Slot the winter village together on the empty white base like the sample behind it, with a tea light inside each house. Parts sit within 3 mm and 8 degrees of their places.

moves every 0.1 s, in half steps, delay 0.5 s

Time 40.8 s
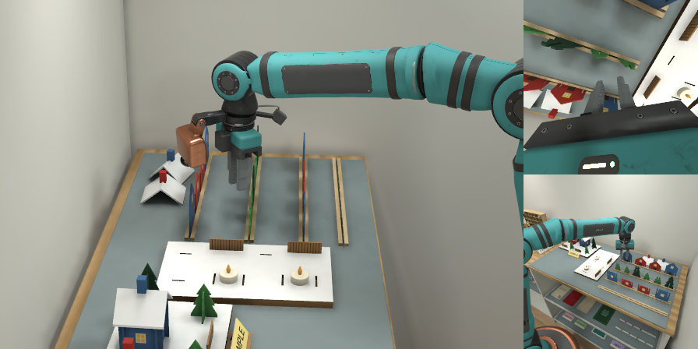C526 R490699647500600500555500416024

R519484603503452501500
R519486603500452500500
R521486602500452500500
R521492602500454500500
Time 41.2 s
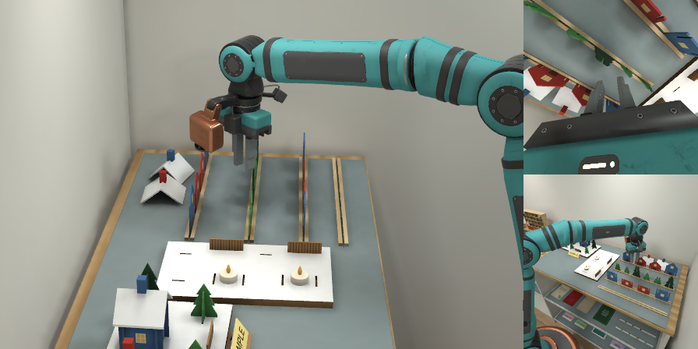C526 R493697665500600499576499435024

R520498601503454501500
R517514588502454499500
R515532566502456499500
R510546539502464499500
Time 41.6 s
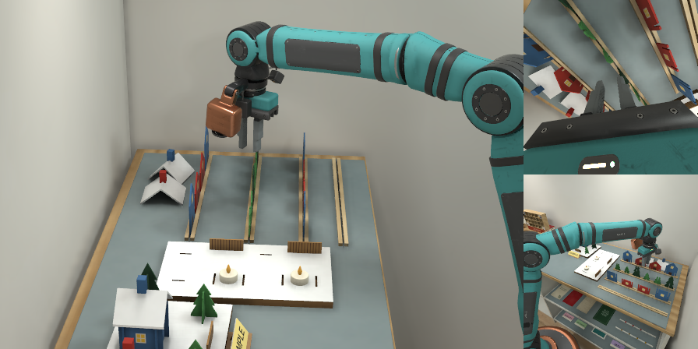C526 R495694684500600499591500459024

R506548517
R503538505500492500500
R502522499
hold
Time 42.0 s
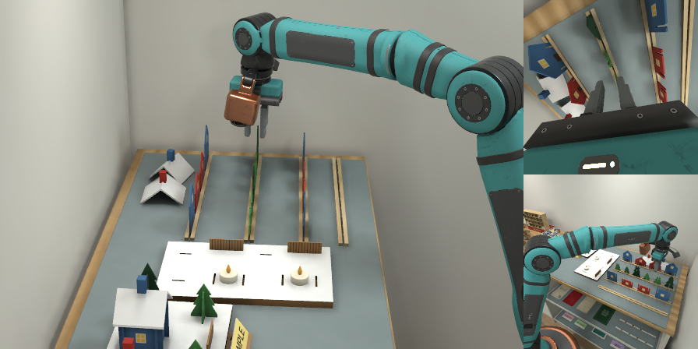C526 R498697700500600500599500487024

hold
hold
R502496499
hold
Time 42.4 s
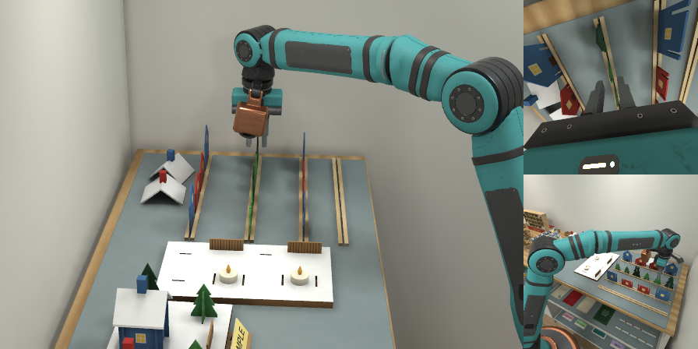C526 R498704702500600500600500496024

R502498499
R502514499
R501530497
R501542497
R502540499
R502530499
R502516499
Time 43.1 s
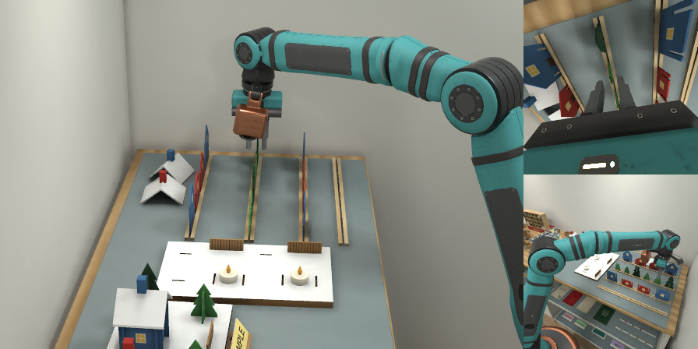C526 R498705702500600500600500496024

hold
R503500498
hold
R503498498501500502476
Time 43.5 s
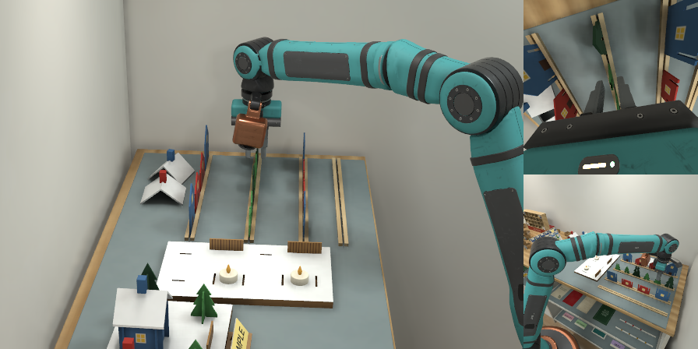C526 R498712702500600500600500496024

R502496499
hold
hold
R502478499
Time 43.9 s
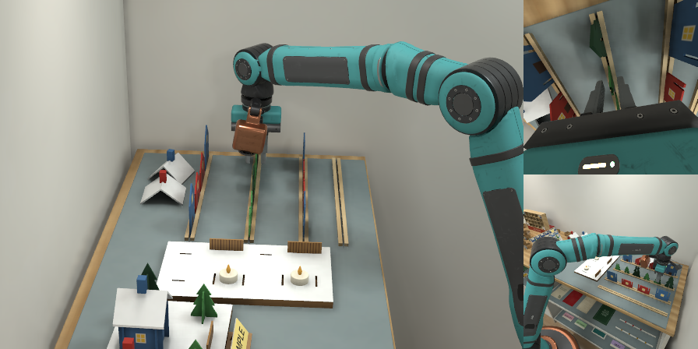C526 R498714702500600500600500496024

R503444498
R499414487500508500500
R491404466500522500500
R478418438500536500500
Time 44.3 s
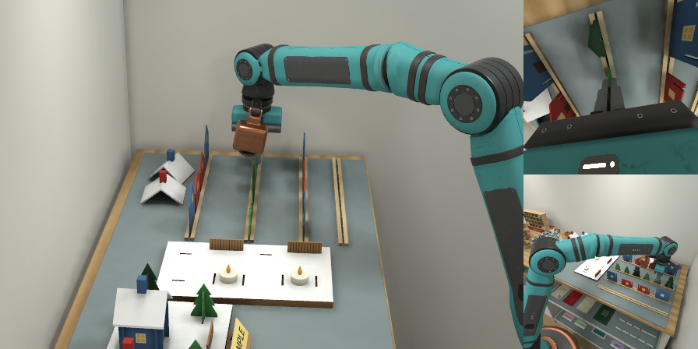C526 R498714702500600500600500496002

R470442413500544500500
R465464397500544500500
R462480389500544500500
R460488389500544500500
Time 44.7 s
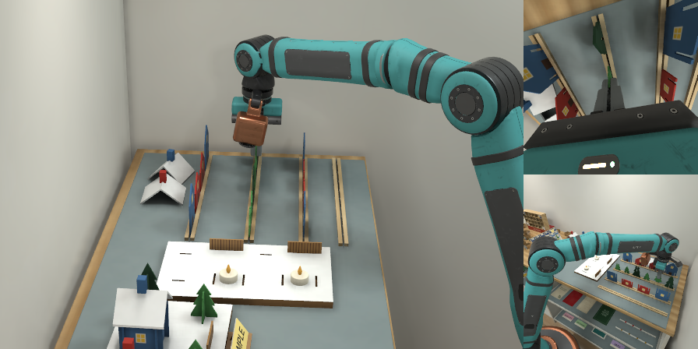C526 R498704701500600500600500493002

R461490388498546501500
R461490388498546501500
R462492389498544501500
R460490389501544502500
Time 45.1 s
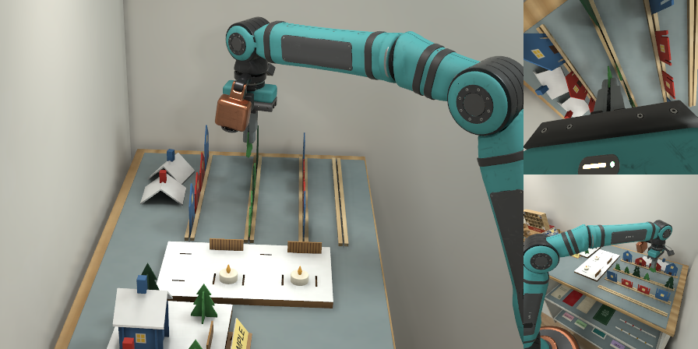C526 R493695686500600500595500468002

R461490388501544502500
R461490388498544501500
R461490388498544501500
R460490389498544501500
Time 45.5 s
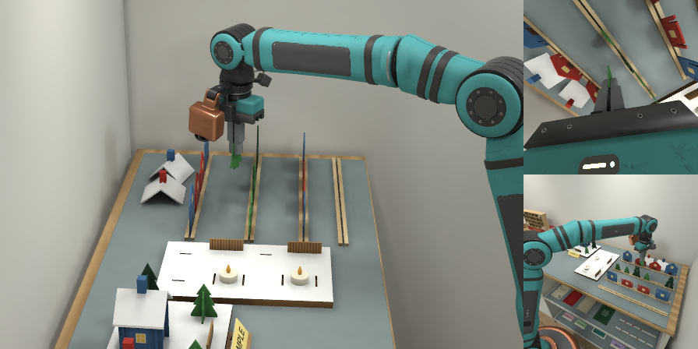C526 R486694667500600500582500443002

R461492388500546500500
R461496388500546500500
R462504389498546501500
R463518394499544503500
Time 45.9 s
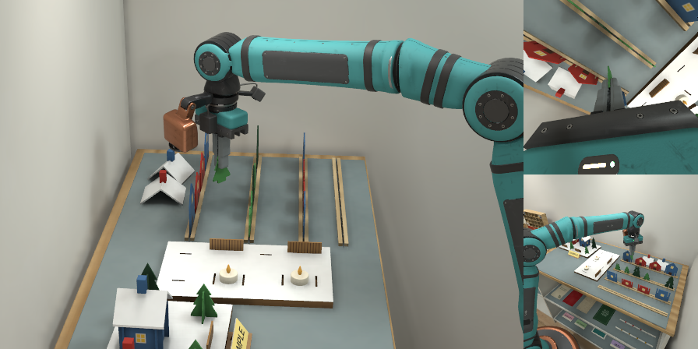C526 R478692647500600500564500423002

R464536400499544503500
R472552416500544500500
R480562442500544500500
R491560466498540501500
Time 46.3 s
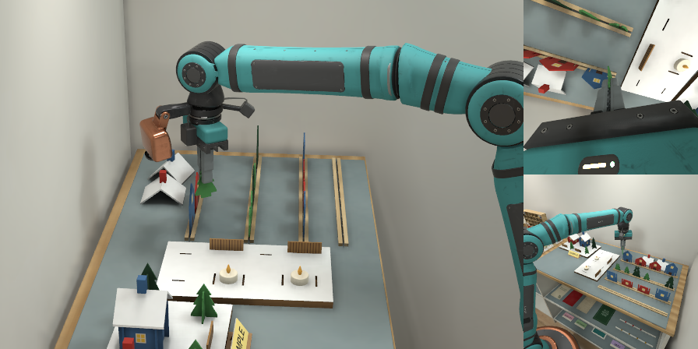C526 R471692628501600501540500409002

R498552485498532501500
R501536494498520501500
R502520499500510500500
hold
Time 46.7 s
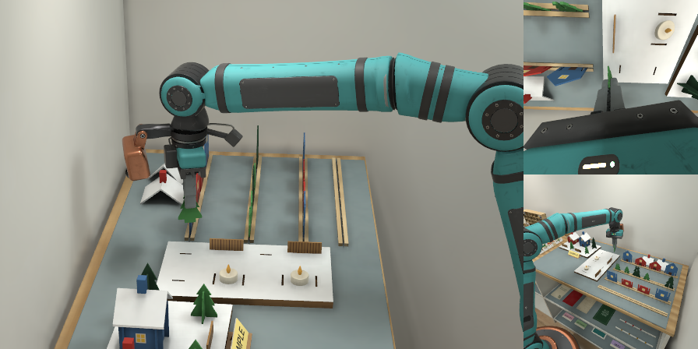C526 R465699611500600501514500401002

hold
hold
R503498498
R503502498
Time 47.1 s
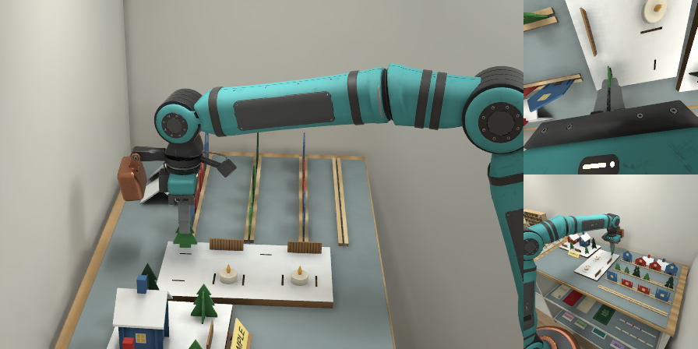C526 R464708609500600500496500400002

R503506498
R502508499
R502508499
R502508499
R502508499
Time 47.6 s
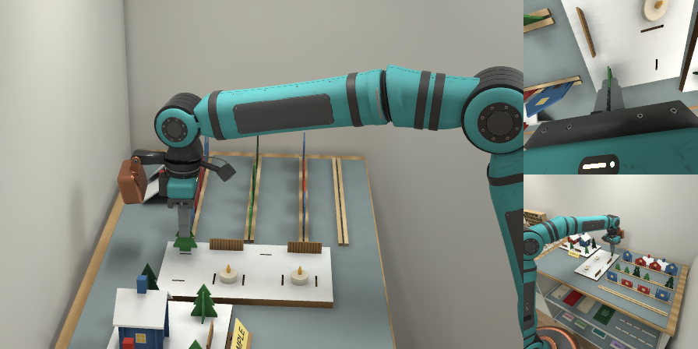C526 R464709608500600500496500400002

R502508499
R502506499
hold
hold
